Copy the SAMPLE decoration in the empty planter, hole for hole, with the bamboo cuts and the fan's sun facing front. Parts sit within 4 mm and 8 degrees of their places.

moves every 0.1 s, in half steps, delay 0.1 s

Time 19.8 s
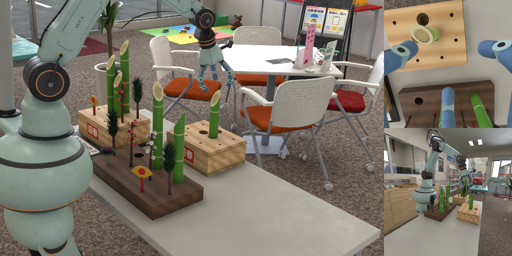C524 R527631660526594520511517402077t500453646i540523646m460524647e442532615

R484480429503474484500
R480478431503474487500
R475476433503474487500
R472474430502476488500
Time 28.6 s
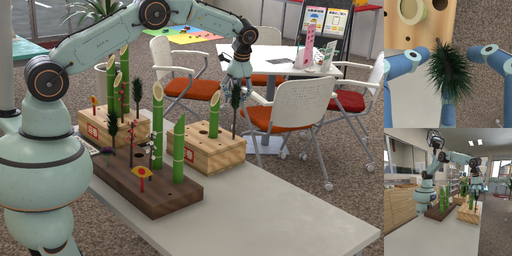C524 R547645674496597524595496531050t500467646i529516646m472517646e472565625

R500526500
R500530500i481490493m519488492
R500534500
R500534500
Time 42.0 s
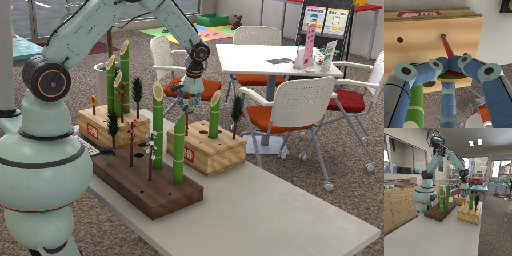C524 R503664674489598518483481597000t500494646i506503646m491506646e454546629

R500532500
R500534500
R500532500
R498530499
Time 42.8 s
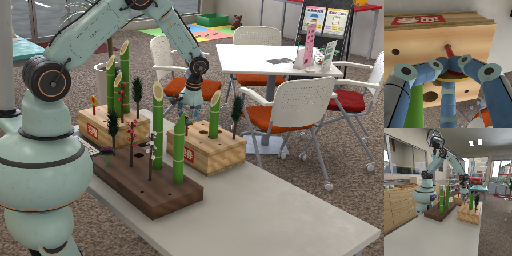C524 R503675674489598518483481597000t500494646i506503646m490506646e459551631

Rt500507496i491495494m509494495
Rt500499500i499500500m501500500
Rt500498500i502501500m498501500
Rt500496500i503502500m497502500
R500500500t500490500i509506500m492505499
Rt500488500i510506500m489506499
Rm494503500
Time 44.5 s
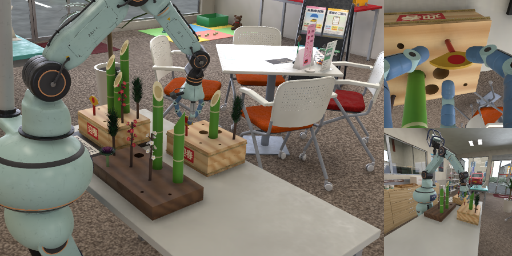C524 R504668673489598518484480597052t500465646i529517646m471517646e456547629

R480408465517526514500
R468402457523536519500
R463402448528544523500
R472410437526550525500
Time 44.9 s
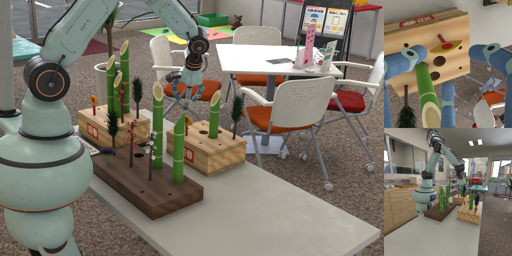C524 R499648666486594532504468595056t500464646i531518646m469518646e447536618

R486418426522554524500
R505428413516556521500
R521442403510556519500
R525460396502556517500
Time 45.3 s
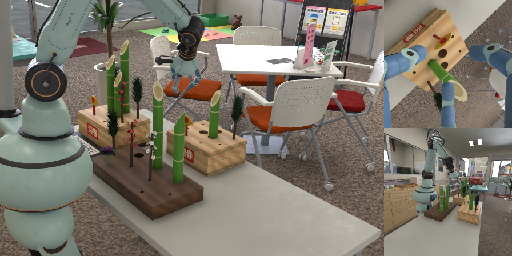C524 R496630651489584552545457578056t500464646i531518646m469518646e435526604

R519480390492556516500
R503500396482554516500
R491516401473552514500
R484524416471544513500
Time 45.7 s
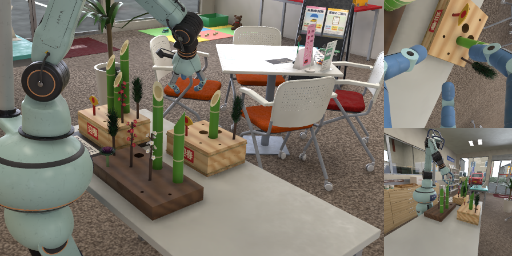C524 R500625629501586551578467554056t500464646i531518646m469518646e428522597

R481526429473536511500
R484526447477528509500
R486520460482520506500
R492512478487510503500
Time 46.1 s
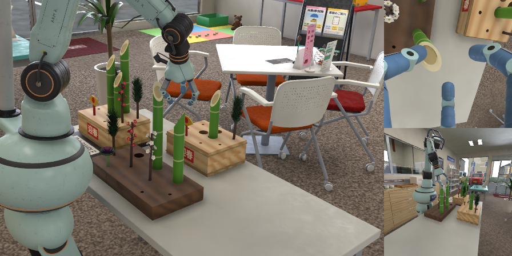C524 R496630613505594534593483534056t500464646i531518646m469518646e423521596

R498504493494504501500
hold
hold
R499524502t500505500i496498500m504498500
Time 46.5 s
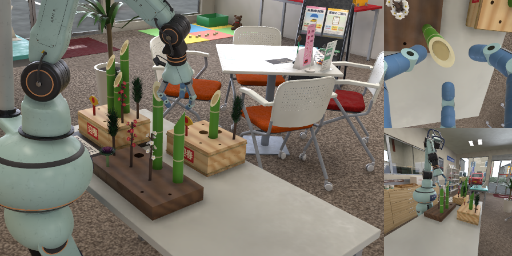C524 R495631610506596529594485530056t500464646i531518646m469518646e422520596

R499550504
R499570504499500502500
R500578503t500503499i495498499m504497499
R500572500t500500501i500501500m499500500
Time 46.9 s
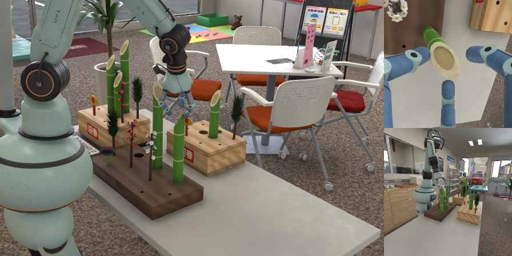C524 R495641610506596529594486530048t500469646i528516646m473516646e428522596

R500560500t500505499i494497499m506496499
R499548502t500499501i501500501m499500501
R500538500t500499500
R498520499
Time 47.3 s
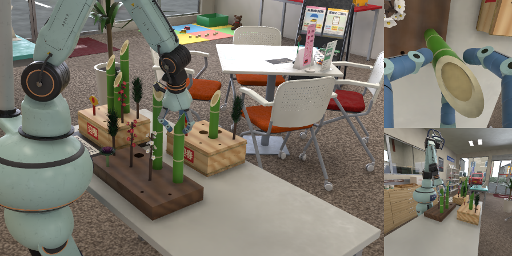C524 R495654610505596528594486530040t500472646i524514646m476514646e439527596

R498506499t500499500m499501500
hold
hold
hold
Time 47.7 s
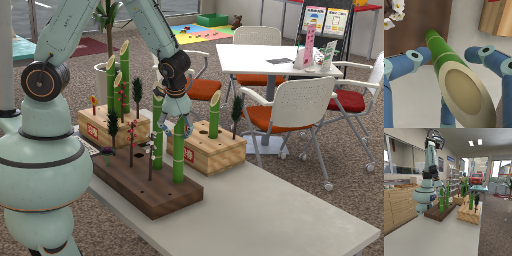C524 R495657610506596528594486530045t500469647i527515647m473515646e441528596

hold
Rt500505500i495498500m504498500
hold
Rt500505500i495497500m504498500
Rt500505500i496497500m504498500
Rt500505500i495497500m504498500
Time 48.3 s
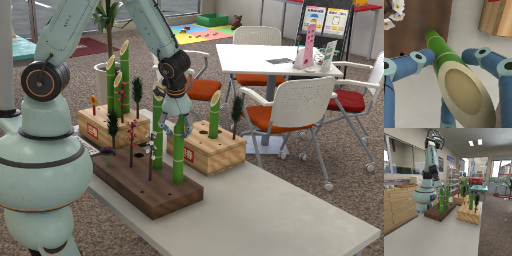C524 R495657610506596528594486530037t500474647i523513647m477514647e440528596

Rt500502500i499500500m500499500
Rt500509496i488493494m512493495
Rt500517491i477487486m523487487
R500496500t500523488i471483481m530483481
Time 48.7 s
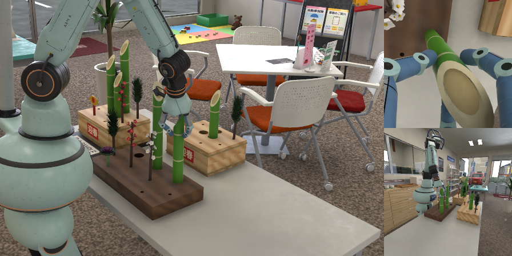C524 R495657610506596528594486530032t500477647i521512647m478513647e440527596

R500478500
R502462501t500521489m528483482
R500456500
R500454500
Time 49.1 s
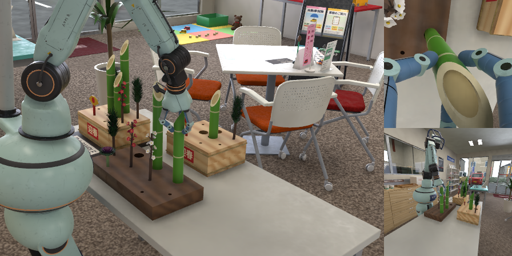C524 R495653610506596528594486530030t500478646i519511646m479512646e437526596

R502446501
R502438504
R499426517500496500500
R499414536500492500500
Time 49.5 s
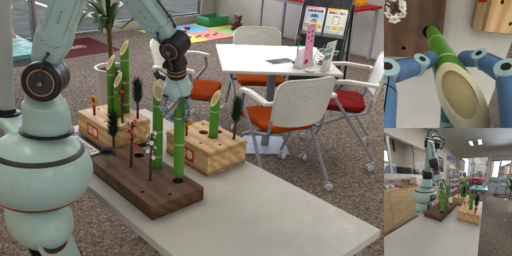C524 R495641611506596528594486530029t500478646i519511646m479512646e429522596

R500412562500488500500
R500416584500484500500
R503424596500480500500i473485483m529484482
R505432603502480501500
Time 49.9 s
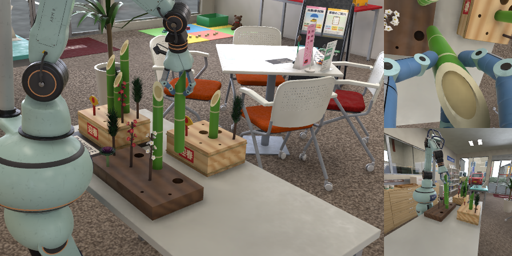C524 R495623623504596528591486538029t500478646i519511646m479512646e418519599

R511442608502478501500
R519452612500476500500
R527464614500474500500
R533474616502472501500
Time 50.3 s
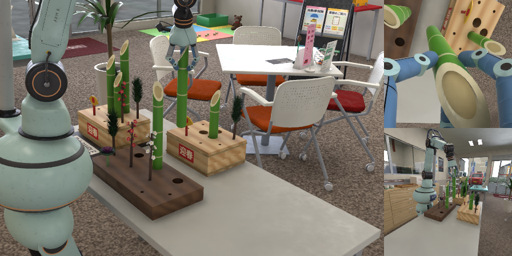C524 R497610646499596527584486552029t500478646i519511646m479512646e421520603

R539484619502472501500
R544498615500470500500
R548522608501464498500
R550546596501462498500
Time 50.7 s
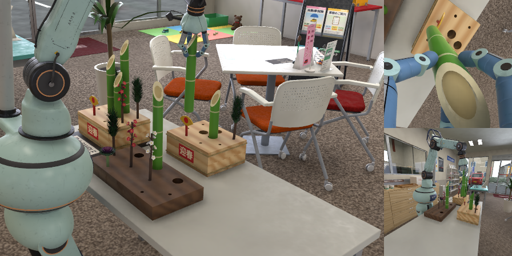C524 R505606670493597524571488569029t500478646i519511646m479512646e435528614

R547566568501462498500
R542574540500466497500
R531570518500472497500
R522560505501478498500
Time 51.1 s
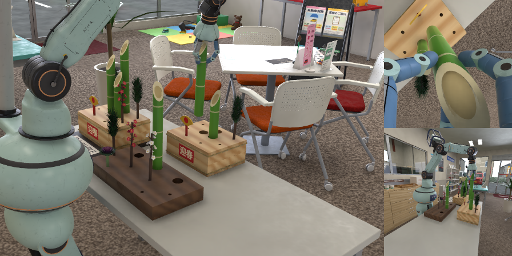C524 R515618686487597521549488586029t500478646i519511646m479512646e451542627

R517552498501484498500
R514540496501488498500
R505522497
R501508498500498500500
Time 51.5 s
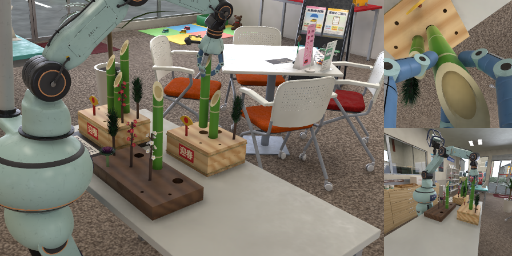C524 R519629687485597519537488592029t500478646i519511646m479512646e457549630

hold
hold
R496510502500498497500
R493520502501496493500
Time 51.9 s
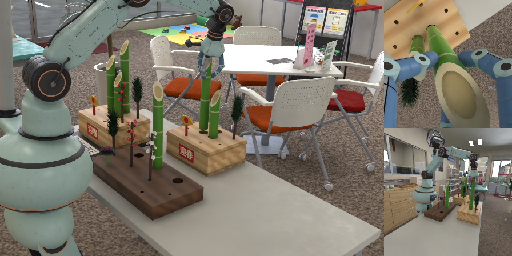C524 R519630686485597519536488592029t500478646i519511646m479512646e457549630

R494518501499496494500
R498514499
R500516500
R502520501
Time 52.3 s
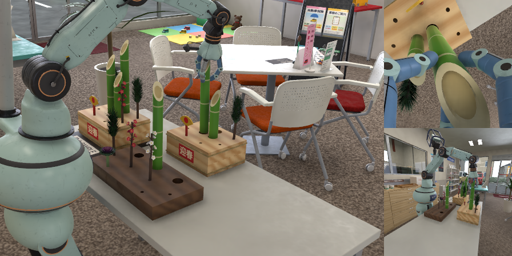C524 R518634687487597519533487593029t500478646i519511646m479512646e456548631

R500526500
R500530500
R500532500
R500532500
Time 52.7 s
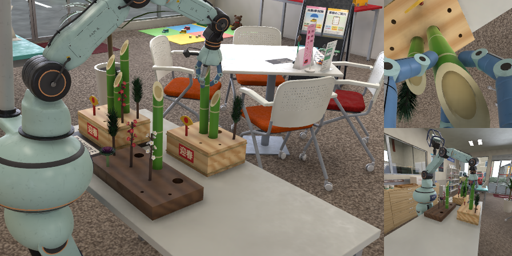C524 R518640687487597518534487593029t500478646i519511646m479512646e457550631

R498532499
R500528500t499521489i474485484m530485481
R500516500
hold
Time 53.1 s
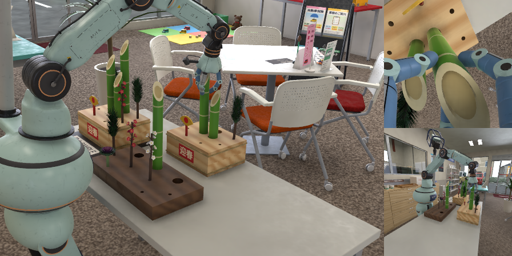C524 R518647687487597519534487593029t500478646i519511646m479512646e459552632

R500504500
hold
Rt500515493i479489489m523487488
Rt500505498i492496497m508495497
Rt500499500i501500500m499500500
Rt500497500i502501500m498501500
Rt500495500i504502500m496502500
Rt500490501i508505500m493504500
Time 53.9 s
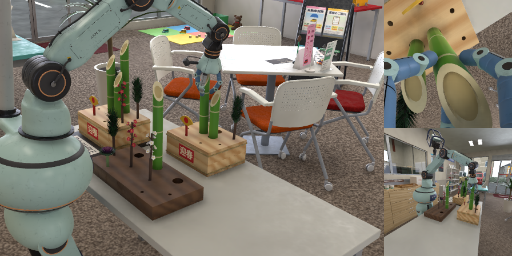C524 R518647687487597519534487593034t500477646i521512646m477514646e459553632

Rm494503500
Ri504503500m497501500
hold
hold
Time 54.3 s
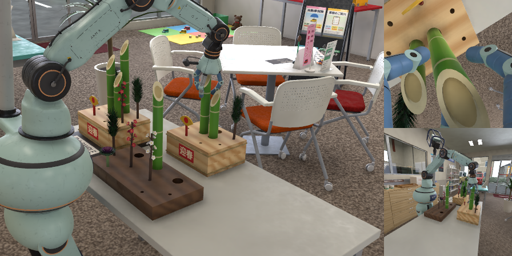C524 R518648687487597519534487593050t500467646i528516646m471517646e459553632

R500482500t500497500i503501500m498501500
R500464500
R500450500
R500440500
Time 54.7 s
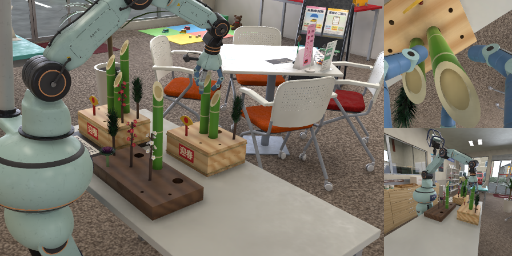C524 R518642687487597519534487593055t500465646i531517646m470518646e458551632

R500422500
R497410495503502503500
R483414470514510512500
R466430443522520521500
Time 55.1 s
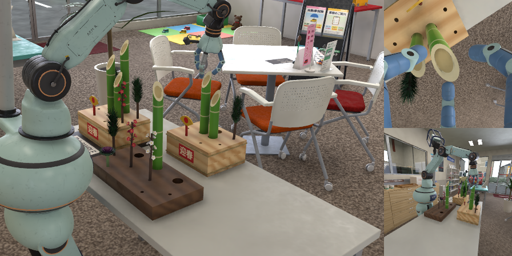C524 R517625686486597521535485592056t500464646i531518646m469518646e455546629

R455452423527528527500
R449470411528536532500
R447482404520544529500
R447488401508548528500
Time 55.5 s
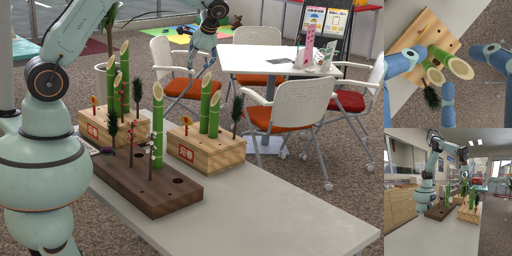C524 R507615669476587544560478577056t500464646i531518646m469518646e447535615

R440494403495548522500
R433498408484546516500
R427502416477540509500
R425506427472534505500
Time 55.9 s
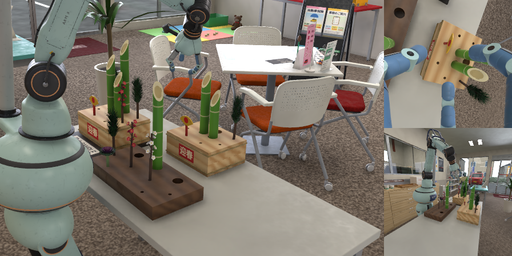C524 R494614649481586548585490552056t500464646i531518646m469518646e432524604

R431508440470528501500
R440508450473522498500
R451508459478516498500
R462506471483510499500
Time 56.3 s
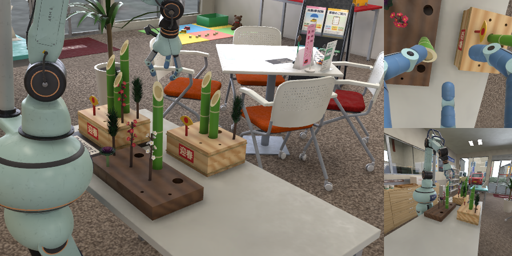C524 R480616637490594533594498535056t500464646i531518646m469518646e413519599

R480502486489506501500
R495500496
hold
hold
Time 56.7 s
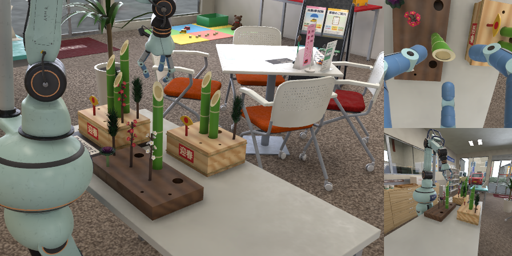C524 R476616633491596528595500532056t500464646i531518646m469518646e407518598

R498524499t500505500i496498500m504498500
R500550497500498500500
R500568497t500501500i499500500m501499500
R501576498t500505498i493496498m507496498
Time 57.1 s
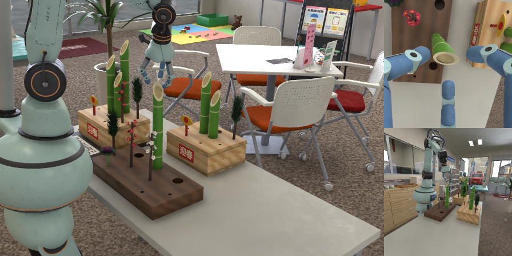C524 R476623633490596528595500533048t500468646i528516646m472516646e410518599

R498572499t500501500i500500501m500499500
R498560499t500506499i493496498m507496498
R500548500t500498501i501501501m498501501
R500536500t500498501
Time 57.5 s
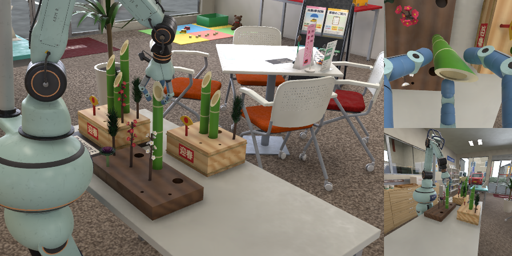C524 R476638633490596528595501533040t500472646i524514645m476514645e419520601

R500518500i503502501
hold
hold
hold
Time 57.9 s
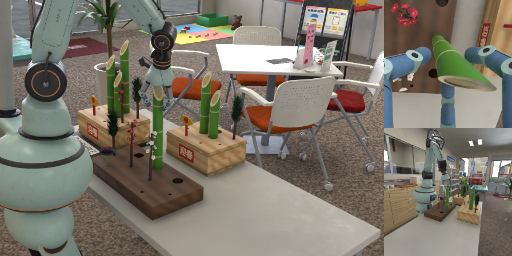C524 R476642633490596528595500533046t500469647i527515646m473515646e423521602

hold
Rt500505500i496498500m504498500
hold
Rt500505500i496498500m504498500
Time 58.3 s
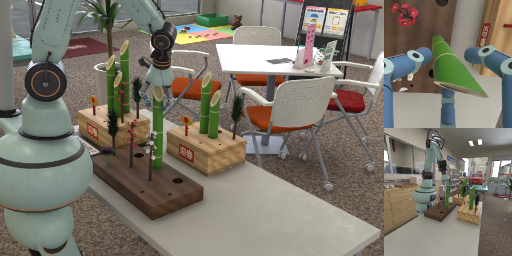C524 R476641633490596528595500533042t500472647i525515646m475515646e423521602

Rt500505500i496497500m504498500
Rt500505500i496497500m504498500
Rt500505500i499499500m500500501
Rt500507497i491495496m509495496
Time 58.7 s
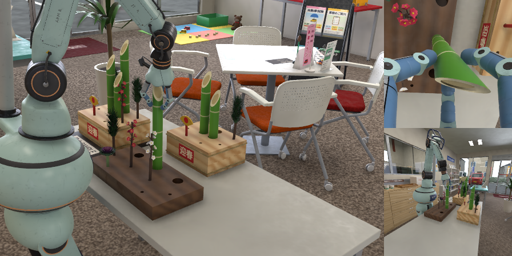C524 R476641633490596528595500533034t500477647i522513647m478513647e423521602

Rt500515492i480489489m520488489
Rt500522487i471483481m529483481
R500500500
R500492500t500521489i472484483
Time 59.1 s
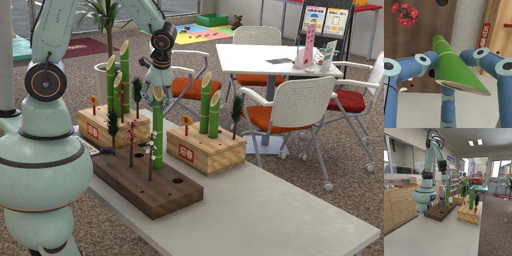C524 R476642633490596528595500533030t500479646i521512646m479513646e423521602

R500476500i472485483
R500460500
R500454500
R500450500
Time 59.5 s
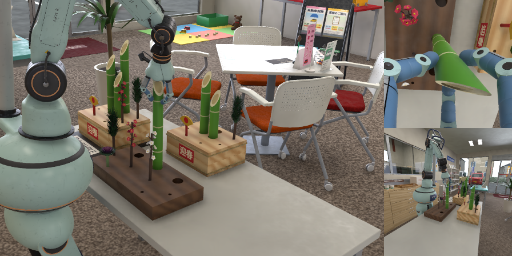C524 R476636633491596527595500533030t500479645i521512646m479513646e419520601

R500444500
R499434507500502500500
R498420522500506500500
R495410543500510500500
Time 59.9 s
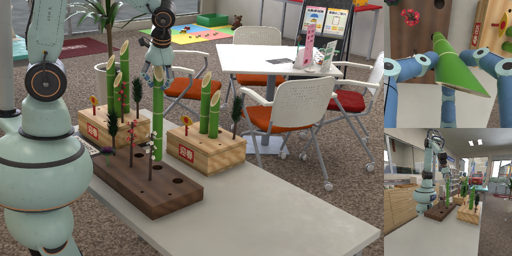C524 R476622634491596527595500531030t500479645i521512646m479513646e411518599

R496408567500518500500
R496412586502524501500
R499420595502526501500
R509430601500528500500i471486483m528483483
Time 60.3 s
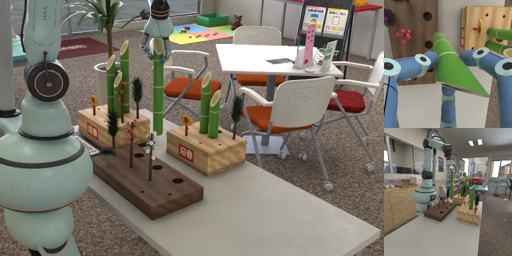C524 R476603649495596528599500517030t500479645i520512646m479513646e404517597

R528446604500530500500
R547464607502532501500
R565482603502532501500
R577496598501532498500
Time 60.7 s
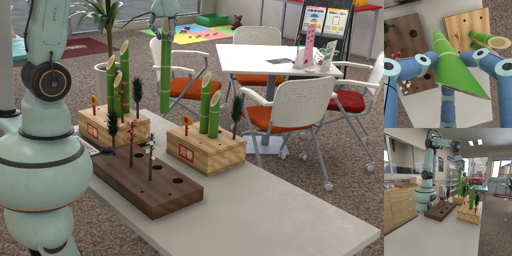C524 R483592671501596527600500494030t500480645i520512646m479512646e411518603

R583508590501532498500
R589516587501532498500
R593524583501532498500
R598532574501534498500
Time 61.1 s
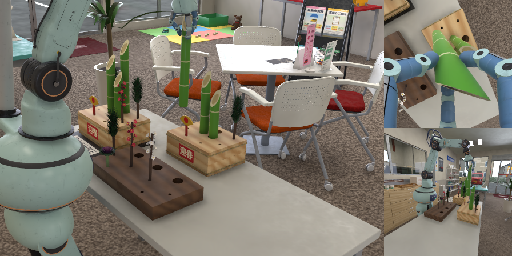C524 R501594691508597525596500471030t500480645i519512646m478512646e428526618

R602542556500540500500
R597552531500546500500
R583558497501548498500t500520490i473485484m530484482
R565556469500544497500
